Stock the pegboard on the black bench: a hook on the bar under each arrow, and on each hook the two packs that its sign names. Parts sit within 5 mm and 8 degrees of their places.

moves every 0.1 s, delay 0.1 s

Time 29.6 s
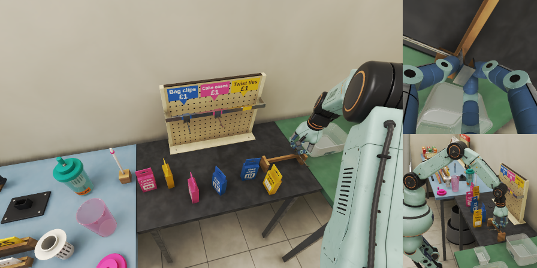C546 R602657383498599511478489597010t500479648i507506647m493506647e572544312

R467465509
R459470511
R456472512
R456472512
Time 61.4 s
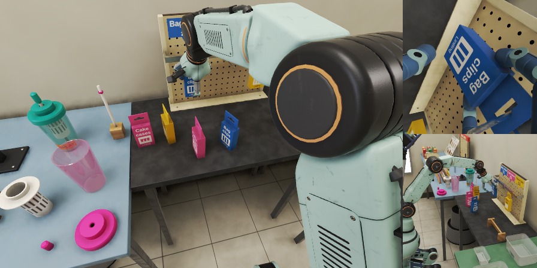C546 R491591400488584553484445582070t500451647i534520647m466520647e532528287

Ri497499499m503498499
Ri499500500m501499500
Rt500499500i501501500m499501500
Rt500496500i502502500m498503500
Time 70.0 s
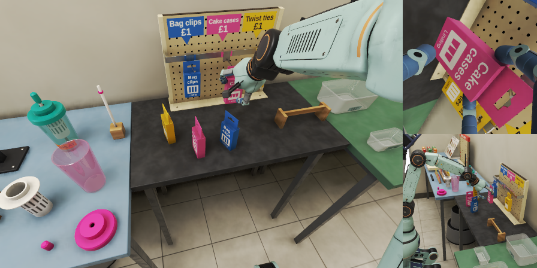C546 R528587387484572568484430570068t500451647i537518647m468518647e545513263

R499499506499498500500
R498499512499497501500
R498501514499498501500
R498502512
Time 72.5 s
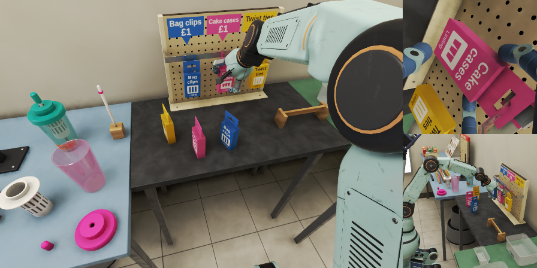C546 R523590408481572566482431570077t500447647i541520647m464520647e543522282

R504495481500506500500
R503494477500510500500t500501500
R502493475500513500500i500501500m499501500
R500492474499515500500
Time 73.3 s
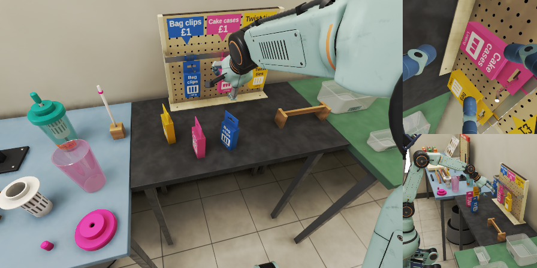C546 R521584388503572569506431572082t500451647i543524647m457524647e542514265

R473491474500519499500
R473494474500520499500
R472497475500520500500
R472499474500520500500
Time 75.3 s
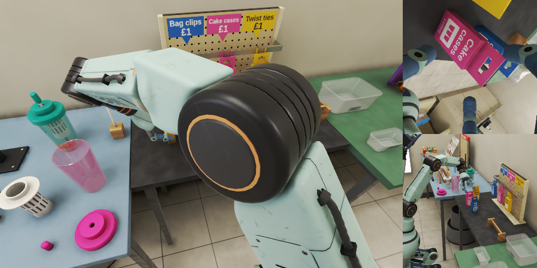C546 R484598348566572523568430523082t500451647i542524647m457524647e509533281

hold
hold
R504508502
R508517503500501500500
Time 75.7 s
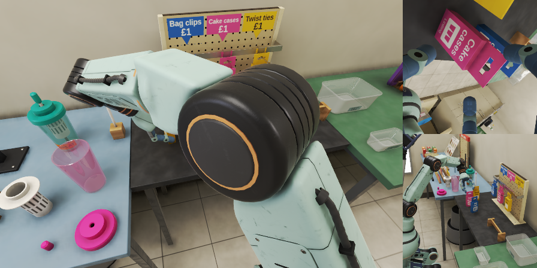C546 R485599349566572523568430523082t500451647i542524647m457524647e509533282

R511522504
R511523504
R510521503
R509518503
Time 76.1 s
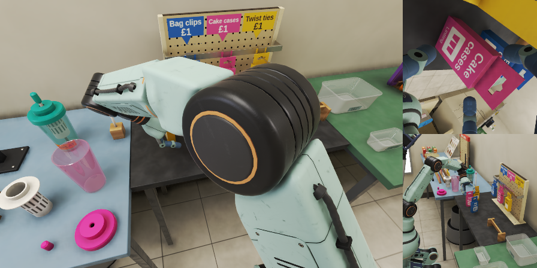C546 R490609350566572522568430522082t500451647i542524647m457524647e510534283

R506513502
R504509501
R503505500
R501502500
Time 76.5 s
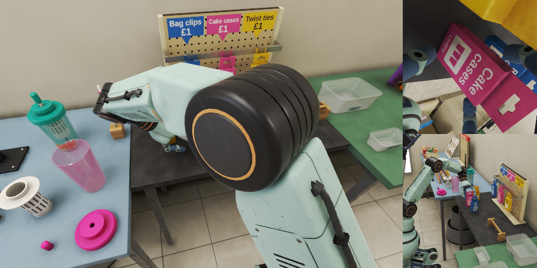C546 R492613351566572522568430522082t500451647i542524647m457524647e511534284

hold
hold
Ri492495500m508495500
Rm509495500
Ri492495500m508495500
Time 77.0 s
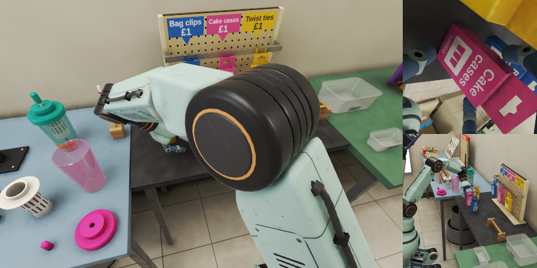C546 R492613351566572522568430522074t500451647i537521647m463521647e511534284

Ri494497500m506497500
Ri492496499m508496499
Ri491496499m509496499
Ri490496498m511496498
Ri489497498m511496498
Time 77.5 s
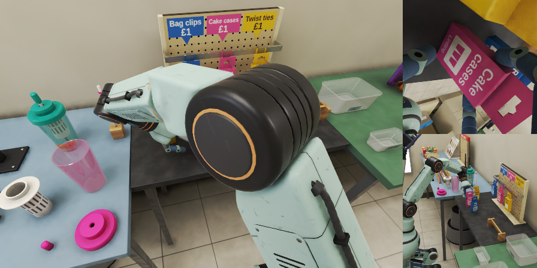C546 R492613351566572522568430522069t500451647i534519647m466519647e511534284

Ri488498498m512497498
Ri487499498m512498498
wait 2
R500492500500499500500
R500482500500497500500
R501472500500491500500
R501467499500486500500
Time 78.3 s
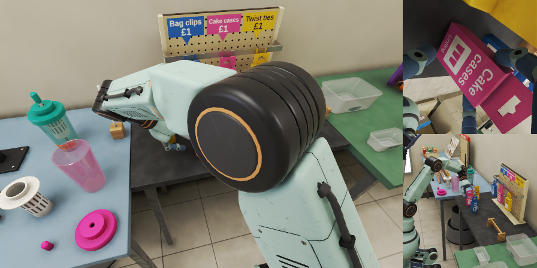C546 R492608351565572524567430525069t500451647i534519647m466519647e513531281

R501464499500483500500
R502464500500482500500
R505466502500483500500
R507469505500485500500
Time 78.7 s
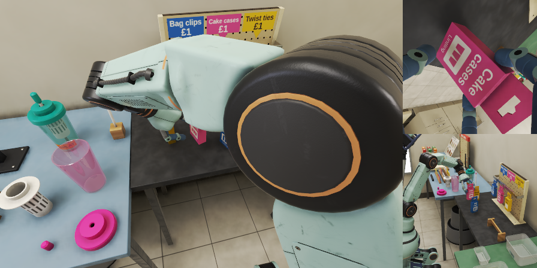C546 R492593351557572540559431541069t500451647i534519647m466519647e523522273

R512473509500486500500
R517477513500486500500
R521479516500484500500
R523480518500482500500
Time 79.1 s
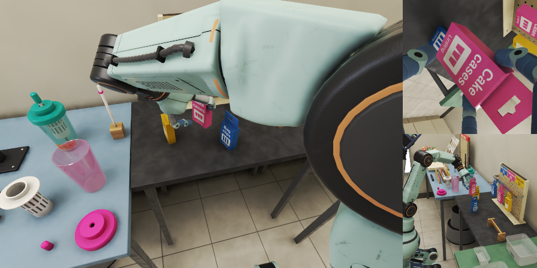C546 R498581356546572552548431554069t500451647i534519647m466519647e533516266

R524483519500482500500
R526485520501481500500
R526489521501481500500
R528491522500481500500
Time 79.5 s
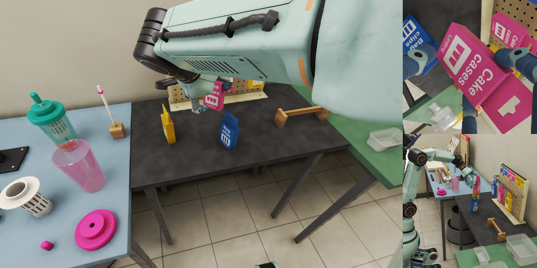C546 R508574365530572563531430565069t500451647i534519647m466519647e543512258

R529496523500481500500
R529499523500482500500
R527502521500484500500
R524505519500485500500
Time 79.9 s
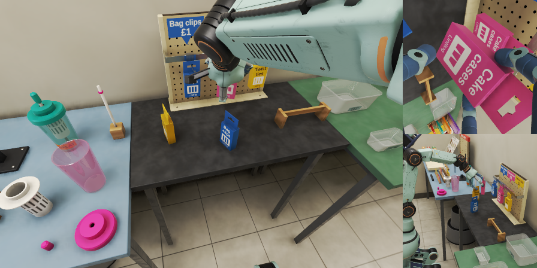C546 R520573375512572568513431571069t500451647i534519647m466519647e546511254

R519508516501488499500
R513511514501490499500
R508516512500489500500
R505520511500487500500
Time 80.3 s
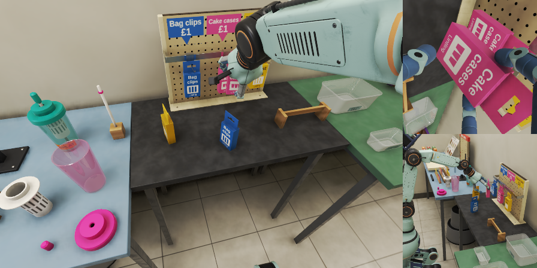C546 R527577382499572569500431572069t500451647i534519647m466519647e545511257

R502522510500487499500
R500521509500489499500
R500517507500491500500
R499512504500493500500
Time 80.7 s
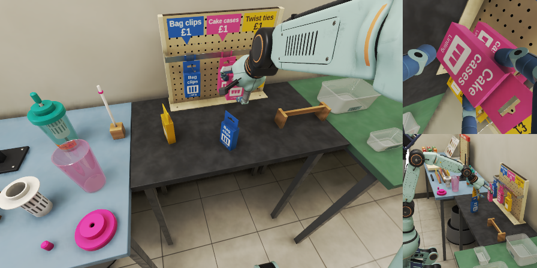C546 R528586386488572568487431571069t500451647i534519647m466519647e545513262

R500506502
hold
hold
hold
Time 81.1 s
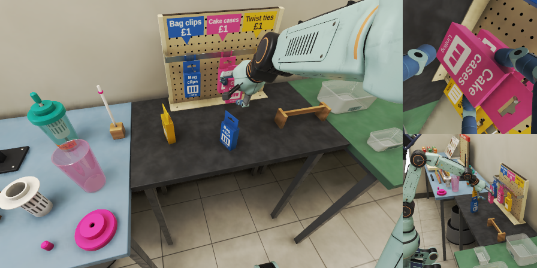C546 R528589387485572568484431570069t500451647i534519647m466519647e545513263

R498500506499499500500
R497500512
R497502513
R497502510499500500500
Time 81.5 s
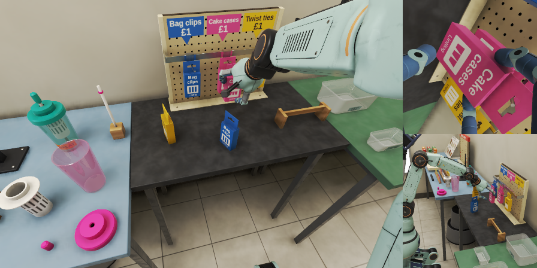C546 R527589391484573567483432571069t500451647i534519647m466519647e545515267

R497502509
R497503509
R498503510
R498503510
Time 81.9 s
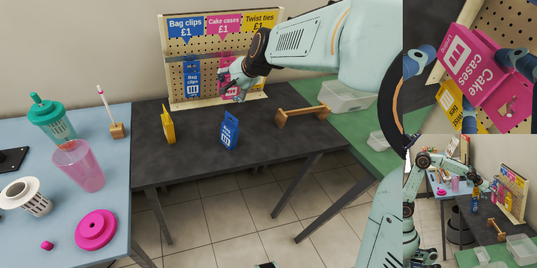C546 R525590395484573566483432572069t500451647i534519647m466519647e544517272

R498503508
R499504506
hold
R500501501
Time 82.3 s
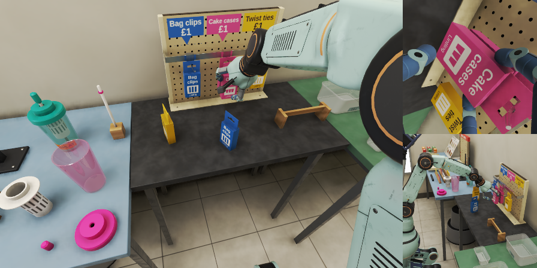C546 R525591398484573566483432571069t500451647i534519647m466519647e544518274

hold
hold
Ri498499500m503499500
Ri499500500m501500500
Rt500499500i501500500m499500500
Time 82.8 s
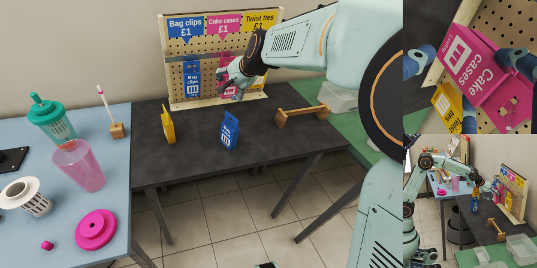C546 R525591398484573566483432571070t500451647i535520647m465519648e544518274

Rt500496500i502502500m498502500
Rt500495500i503502500m497503500
R500500499t500499500
R501498494t500503500i503502500m497502500
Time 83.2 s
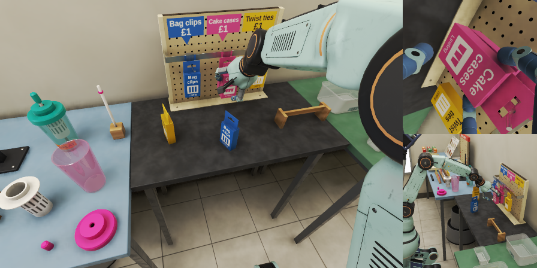C546 R525591397484573566483432571077t500447647i537521647m462521648e544518274

R502496489500501500500i506503499m495503499
R503494487500504500500i505503499
R502492487500509500500
R502488484500513500500i501501500
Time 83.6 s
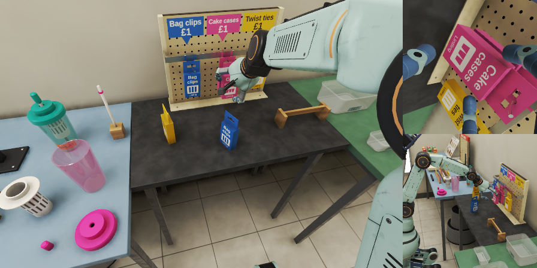C546 R526589392488573567488432572082t500451647i543524647m458524647e544515269

R502485481500516500500
R502484480500518500500
R501485480500518500500
R499487480500518500500
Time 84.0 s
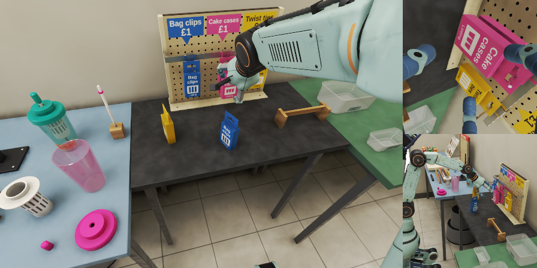C546 R527582384506573568506432573083t500451647i543525647m457524647e544512260

R496491480500518500500
R492494479500519500500
R489497478500519500500
R486499478500518500500
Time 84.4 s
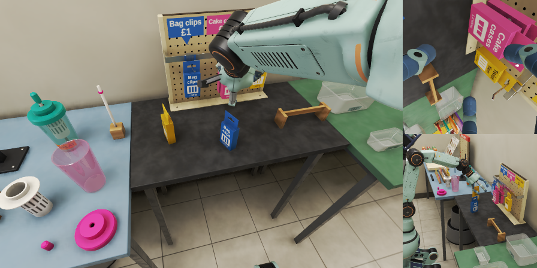C546 R525579374524573564526431568083t500451647i543525647m457524647e544512257

R485501479500518500500
R484502479500519500500
R484502478500519500500
R485502479500518500500
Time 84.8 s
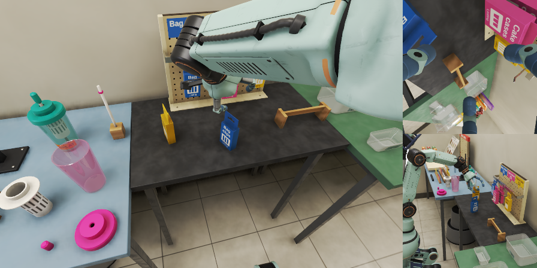C546 R519580364541572556543431558083t500451647i543525647m457524647e541513261

R486504479500518499500
R487505482500517499500
R489509485500516500500
R491517488500511500500
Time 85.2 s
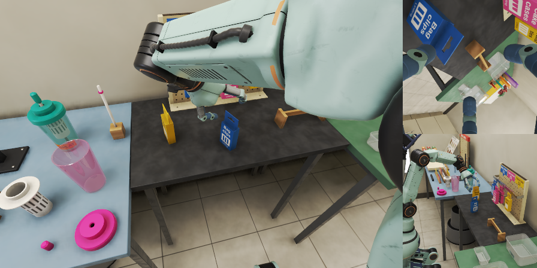C546 R513582356554572544556430545083t500451647i543525647m457524647e535515266

R493525490499506500500
R496529493
R498528497
R499523499
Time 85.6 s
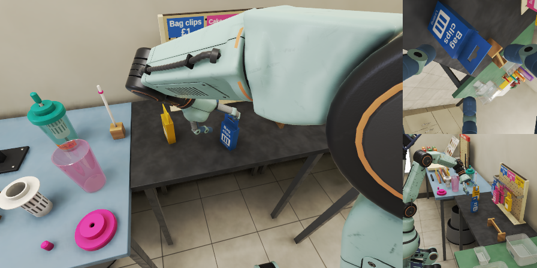C546 R511594353557572540558431542083t500451647i543525647m457524647e532517269

R500516500
R501509500
hold
hold
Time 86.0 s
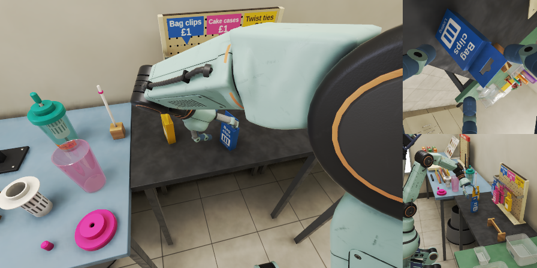C546 R511598353556572540558431542083t500451647i543525647m457524647e531518270

hold
R503508503
R507516505500501500500
R510522507
R510523507
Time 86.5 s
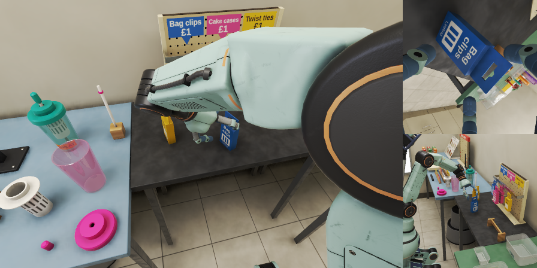C546 R513602354557572540559431542083t500451647i543525647m457524647e530519271

R509521506
R508517505
R506513504
R504510503
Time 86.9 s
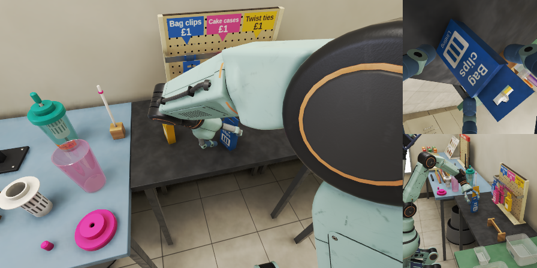C546 R517611357557572540559431542083t500451647i543525647m457524647e529521275

hold
R501501500
R500500500
hold
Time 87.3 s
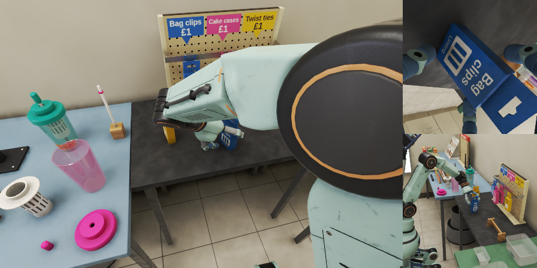C546 R518613358557572540559431542083t500451647i543525647m457524647e529522276

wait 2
Ri491495500m508496500
hold
Ri492495500m508496500
Ri494496500m507496500
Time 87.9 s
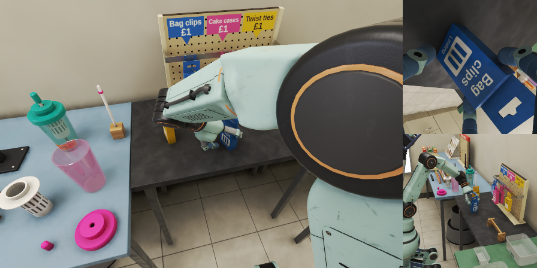C546 R518613358557572540559431542073t500451647i536521647m463521647e529522276

Ri492496499m508496500
Ri491496499
Ri489496498
Ri489496498
Ri488497498
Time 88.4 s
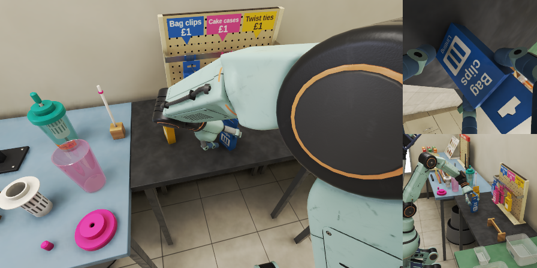C546 R518613358557572540559431542070t500451647i534518647m464520648e529522276

hold
hold
R501494500500499500500
R501486500500497500500
R500482499500492500500
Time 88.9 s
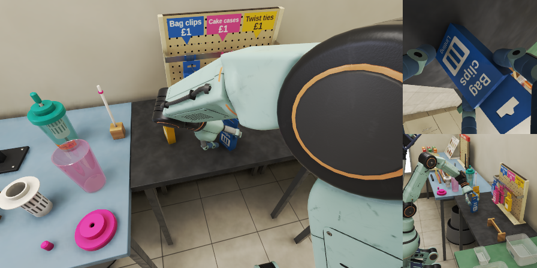C546 R518611358556572541558431542069t500451647i532517647m463518648e530520274

R498482500500488500500
R496481502500484500500
R495481503500483500500
R492482505500482500500
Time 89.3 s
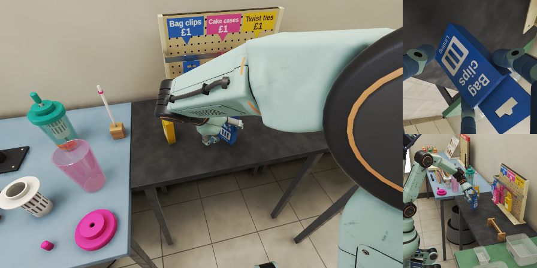C546 R517604358549572549551431551069t500451647i532517647m463518648e534517269

R490484507501482500500
R487487509500482501500
R485488510500482500500
R484488511500482500500
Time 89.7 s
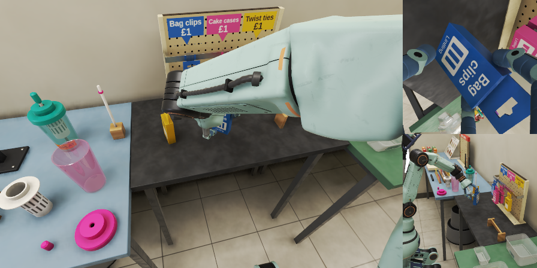C546 R511597362532572562533431564069t500451647i532517647m463518648e540513262

R484489511500482500500
R484489511501482500500
R484490512500482501500
R486492513500483501500
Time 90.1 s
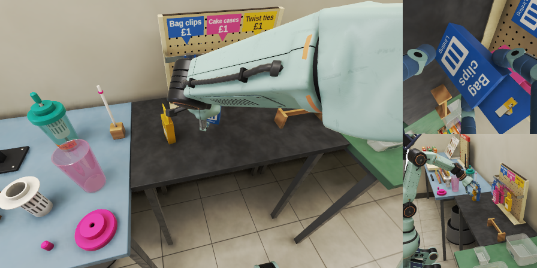C546 R503592367514572568514430570069t500451647i532517647m463518648e542513260

R488493515500483500500
R490494516500483500500
R492495516500484500500
R494497515501486500500
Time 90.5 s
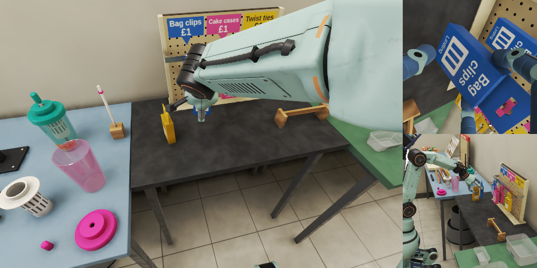C546 R498589374496572569496431572069t500451647i532517647m463518648e542513261

R496498513501488500500
R498499510500492500500
R499499507500495500500
R499500503500497500500
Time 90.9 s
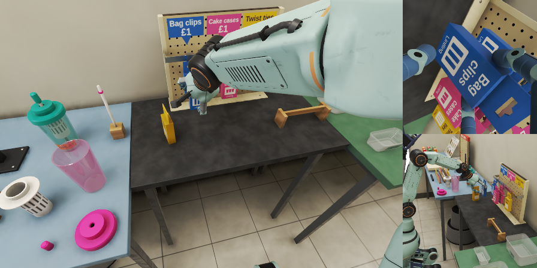C546 R496588379486572568485431570069t500451647i532517647m463518648e541514263

R500500501
hold
hold
R498500506500501500500
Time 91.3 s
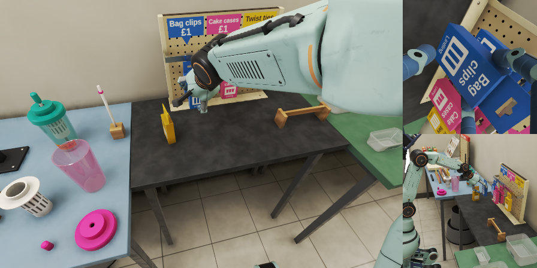C546 R496588379484572568484431570069t500451647i532517647m463518648e541514264

R496500512
R495500514500501499500
R497501511
R497502509
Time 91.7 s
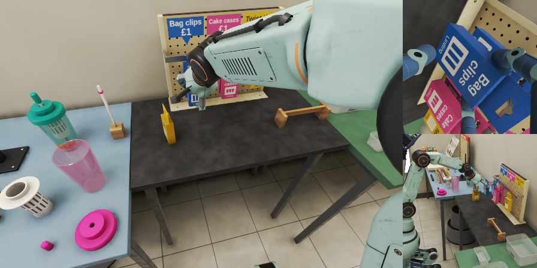C546 R494588384486572568484431571069t500451647i532517647m463518648e539516268

R498503509
R498504511
R498503511
R498503508
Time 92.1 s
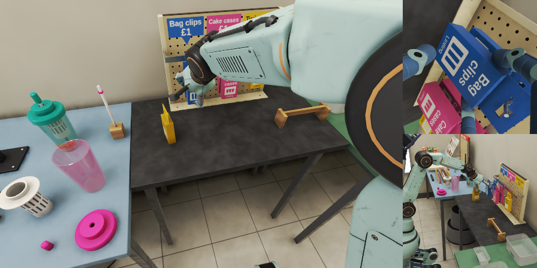C546 R493590388486572568484431570069t500451647i532517647m463518648e537518272

R499503506
R499503503
hold
R500500500
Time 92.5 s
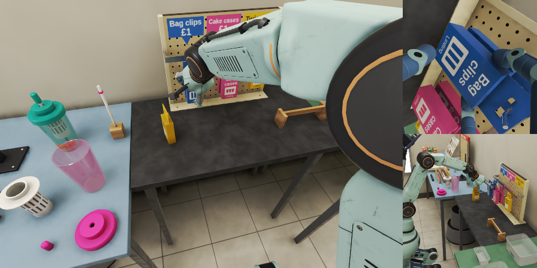C546 R493591391486572568484431570069t500451647i532517647m463518648e537519274

hold
Ri499501500m507499499
Ri499500500m502500500
Rt500499500i501501500m499501500
Rt500496500i501501500m497502500
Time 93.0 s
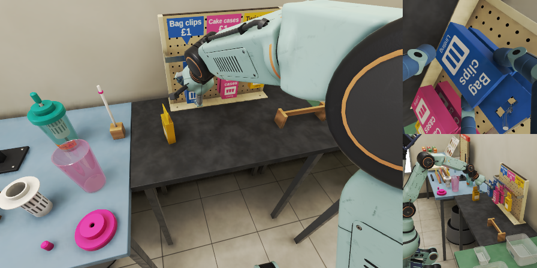C546 R493591391486572568485431570070t500451647i534518647m462518648e537519274

Rt500494500i503502500m495503500
Rt500498500
R500500499t500503500i506504499m494504499
R501498494500501500500t500505500i507505499m497503499
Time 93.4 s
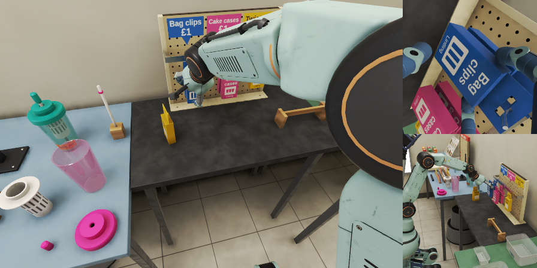C546 R493591391486572568484431570079t500447647i537520647m457521648e537518273

R502496489500502500500m499503499
R503493486499505501500m501502500
R503489485498509501500m501501500
R504485481496513501500m501500500
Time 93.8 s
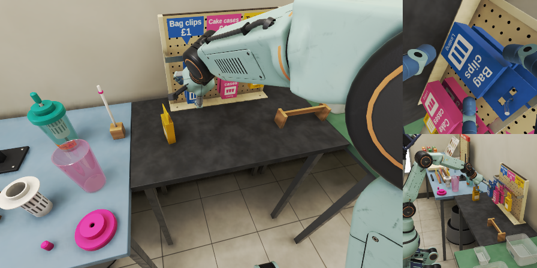C546 R494588385491573568491431572082t500451647i542524647m457524647e538516269

R503482478495516502500
R500483478495518502500
R495486480495518502500
R488492484495518502500
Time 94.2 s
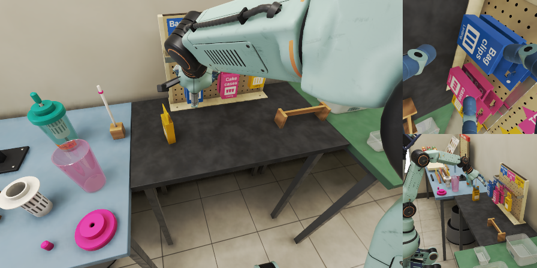C546 R495581376505577563512437576082t500451647i543524646m457524647e538515265

R482498486496518502500
R475503489496517502500
R471506490495518502500
R470508492495518502500
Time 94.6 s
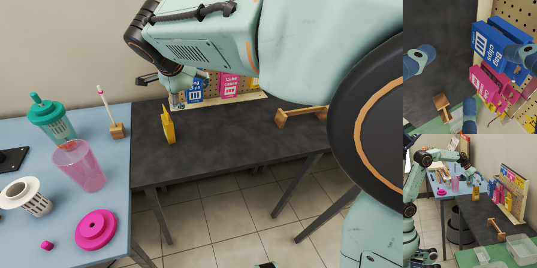C546 R485581370518582555535443574082t500451647i543524646m457524647e530519271

R469508492495517502500
R469508492496517502500
R469508492496518502500
R469509492496518502500
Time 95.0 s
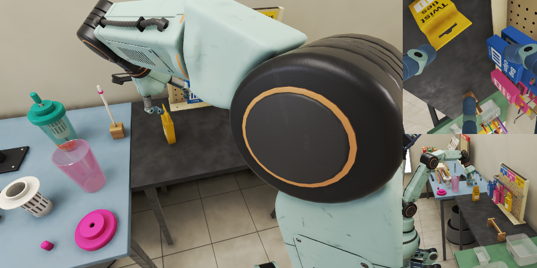C546 R472585366529586542556449566082t500451647i543524646m457524647e516528280

R472509493496517503500
R477512494496517503500
R485514497496515502500
R491515500496513501500
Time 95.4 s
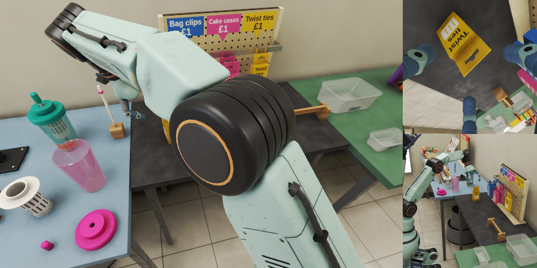C546 R462590363535589529572455552082t500451647i543524646m457524647e504541286

R497514501497511501500
R500512501498508501500
R502508501499505501500
R501505501
